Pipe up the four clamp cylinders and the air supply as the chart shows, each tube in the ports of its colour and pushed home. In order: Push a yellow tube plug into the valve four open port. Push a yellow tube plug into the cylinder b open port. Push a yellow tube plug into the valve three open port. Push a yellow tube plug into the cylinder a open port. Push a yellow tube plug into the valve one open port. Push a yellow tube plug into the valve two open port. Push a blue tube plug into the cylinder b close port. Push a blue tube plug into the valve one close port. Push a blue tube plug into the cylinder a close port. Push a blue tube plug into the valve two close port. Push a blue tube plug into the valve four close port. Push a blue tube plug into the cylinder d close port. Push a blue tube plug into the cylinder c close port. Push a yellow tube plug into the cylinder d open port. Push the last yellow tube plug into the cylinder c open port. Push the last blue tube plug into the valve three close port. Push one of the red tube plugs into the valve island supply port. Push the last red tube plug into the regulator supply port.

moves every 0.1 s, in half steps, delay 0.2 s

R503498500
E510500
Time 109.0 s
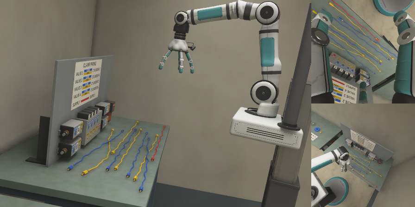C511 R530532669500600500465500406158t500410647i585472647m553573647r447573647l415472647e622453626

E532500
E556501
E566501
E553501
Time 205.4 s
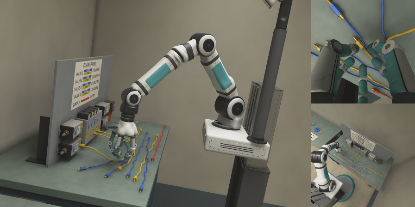C511 R481626584498600495537505593037t500474647i525492647m516521646r485521646l475492646e553497621

hold
hold
Ri499500500
hold
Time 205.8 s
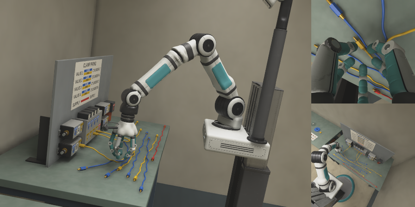C511 R481626584497600495537505593040t500466647i524493647m515520646r485520646l476492646e553498621

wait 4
R505522503506494498500
R509544504509492495500
R509546502507494496500
R504534501504496499500
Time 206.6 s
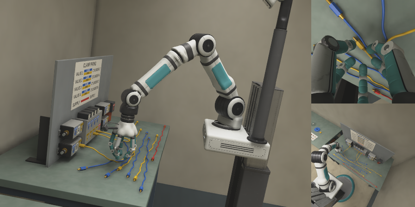C511 R482631584499600499534501594041t500465647i523493647m515520646r485520646l477493646e551500619

R502524501
R504516501
R508508500
R514504498
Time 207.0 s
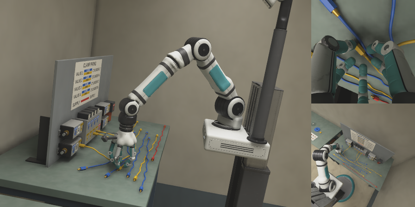C511 R482637584500600501533499594041t500465647i523493647m515520646r485520646l477493646e548503617

R518502497
R522500496t500501499
R521498494
R519496495t500500499
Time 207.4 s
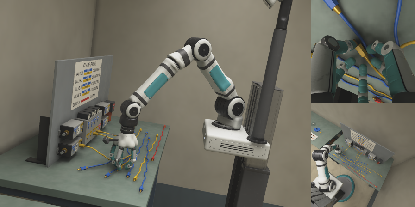C511 R485638584500600500533500594041t500465647i523493647m515520646r485520646l477493646e549503616

R512498497t500499500
R506498500t500499501
hold
hold
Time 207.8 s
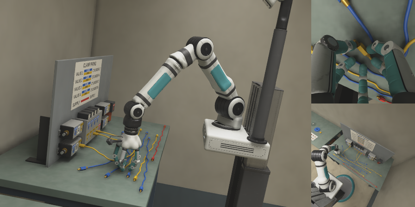C511 R488638582500600500533500594041t500465646i523493647m515520646r485520646l477493646e550502616

R501492502
R499488502496498501500
R493490506492496502500
R492498508490494503500
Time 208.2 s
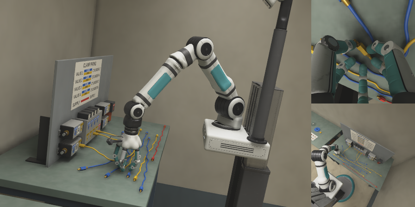C511 R487637582500600499532501595041t500465647i523493647m515520646r485520646l477493646e551501616

R493504506
R499506502
R500508500
R502508501
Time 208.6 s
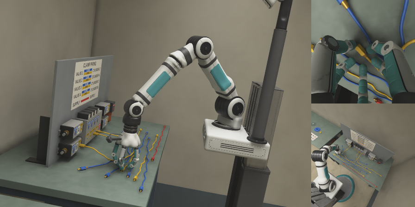C511 R486638583499600495530505595041t500465647i523493647m515520646r485520646l477493646e550501618

Rt500501499
hold
R502502501t500502499
Rt500502500
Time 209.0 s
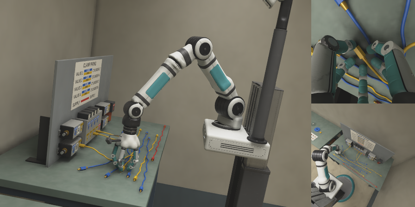C511 R486639583498600495530505595041t500465646i523492647m515520646r485520646l477493646e549502617

hold
Rt500501501
Rt500500501i498500500m498497500r502497500l502500500
Rt500499501
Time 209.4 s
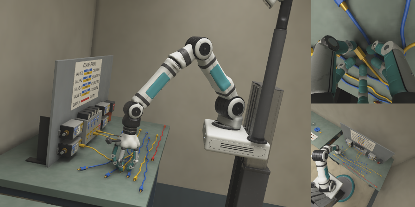C511 R486639583498600495530505595040t500467646i523493646m515520646r485520646l477493646e549502617

Rt500498501m497497500r502497500
Rt500497500m497497500r502497500
Rt500496500m498497500r502497500
Rt500495500m498496500r502497500
Rt500497500m498496500r502497500
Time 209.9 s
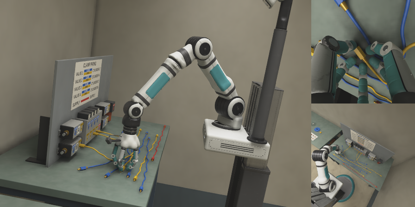C511 R486639583498600495530505595034t500464647i521493646m511516647r489516646l479493646e549502617

Rt500501500m498497500r502497500
Rt500504500m498497500r502497500
Rt500508500
Rt500510499
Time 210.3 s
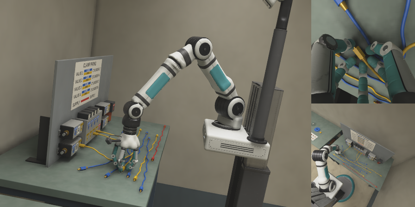C511 R486639583498600495530505595031t500463647i521493646m510513647r490514647l479493646e549502617

Rt500511498
Rt500506498m498498499r502498499
R505500503498500499500t500499500m499499499r501500499
R505500505486500504500i496502500l504502500
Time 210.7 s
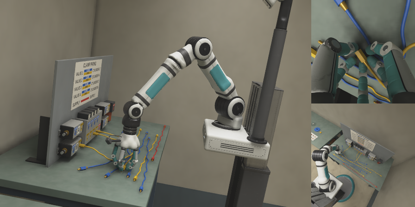C511 R486639583498600495530505595024t500472646i521493646m509512647r491513647l479493646e549502617

R506498507472500510500
R506496509466500511500m499500500l504502500
R505496509468500511500i495501500r500500501l505501500
R502494508470500510500i496501500l505501500
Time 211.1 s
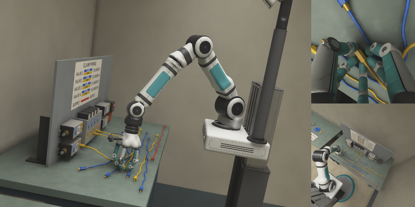C511 R486639583493597478529523593024t500470646i518495646m509512647r491513646l482494646e551499622

R502494508470500510500i496501500l505501500
R504494507472500510500i495501500l505502500
R504494507470500510500i499500500m499499499r501498499l501501499
R504492505468500511500t500505499i493502496m495493496r505493496l507503496
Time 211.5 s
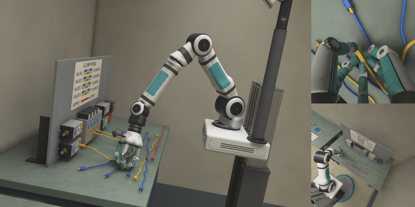C511 R486638584486590458527544586025t500470646i514495647m509512647r491513647l486495648e550498628

R502490508468500513500t500509496i487504491m491488491r509487491l514504490
R502492506480500510500t500512494i483506488m488485488r512484488l519506487
R501496502t500510495m489486489r511486489l518506488
R502498499498500501500i483506489m490488491r510488491
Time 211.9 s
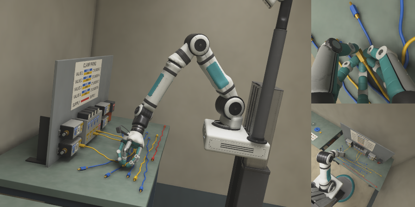C511 R486636585480578441523562575016t500475644i513495646m508509645r493509645l487495646e548498632

Rt500506498i485504491l514505491
R502496501498500501500t500507497i483506488m491489491r509488490l518506488
R503490503488500503500t500517491i471510476m484479479r516479478l529510476
R502480506477500508500t500524484i464512464m479473467r521472466l536513464
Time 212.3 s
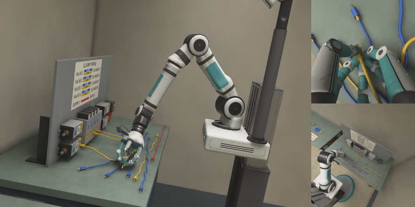C511 R486636584479578440523563574009t500477644i511496645m505505643r495506643l490496645e548499632

R502474506477500508500t500524484i464512464m479473467l536513463
R501474504485500506500
R502476501493500504500t500522485
R502480501
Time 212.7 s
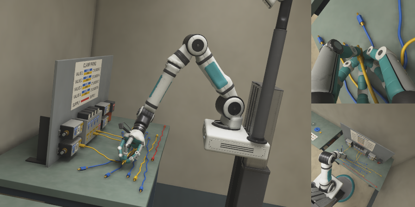C511 R486632585476568430519574565006t500479643i510496644m504504642r495504642l490496644e547498636

R502488501t500522486i464512464
hold
hold
R499474502504504501500
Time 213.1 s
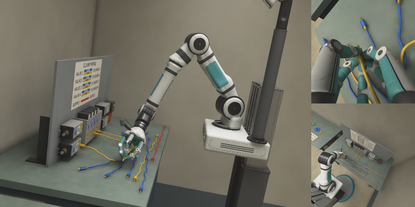C511 R486629585475567430519574564006t500479643i510496644m504504642r495504642l490496644e549497636

R497450505511510501500
R492438510522522498500
R486440516529532494500
R480448518529538498500
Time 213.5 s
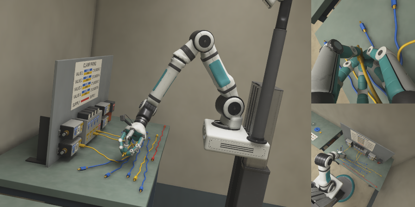C511 R484620586469574441527566570006t500479643i510496644m504504642r495504642l490496644e559490636

R476464519523538502500i464512463
R478474518519536503500
R472476520517540508500
R466478522516548514500
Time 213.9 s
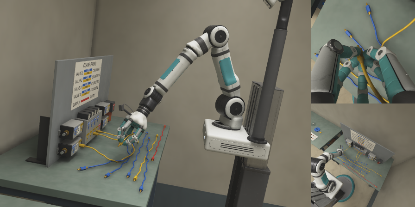C511 R479613591455582465546555569006t500479643i510496644m504504642r495504642l490496644e570485634

R467484524513548517500t500521487i463512462
R474492518508538514500
R481496514504528515500
R482496511502524516500
